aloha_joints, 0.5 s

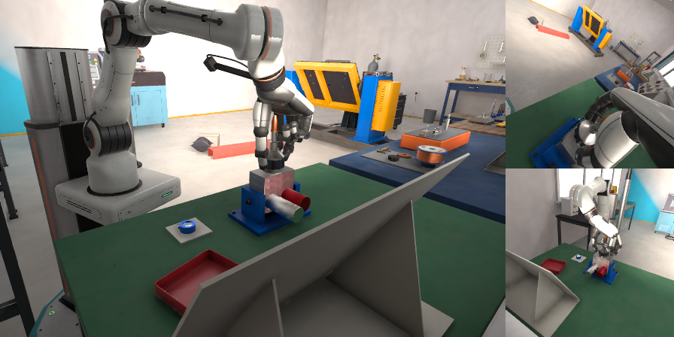R joints 9 24 76 3 106 -135, 621 42 161, -2 0 -100, 2 100 0, 66, tips 21 23 177, 34 111 178, 9 111 178, -14 57 94, -30 56 84. Torso joints 395. Camera 927 -580 381, -47 81 -34, 86 51 3
[0.154, 0.416, 1.321, 0.045, 1.854, -2.351, 0.49, 0.021, 0.023, 0.177, 0.034, 0.111, 0.178, 0.009, 0.111, 0.178, -0.014, 0.057, 0.094, -0.030, 0.056, 0.084, 0.395]

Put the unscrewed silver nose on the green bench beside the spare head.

[0.131, 0.092, 1.744, 0.303, 1.095, -1.422, 0.49, 0.021, 0.023, 0.177, 0.034, 0.110, 0.178, 0.009, 0.111, 0.178, -0.014, 0.057, 0.094, -0.030, 0.056, 0.084, 0.395]
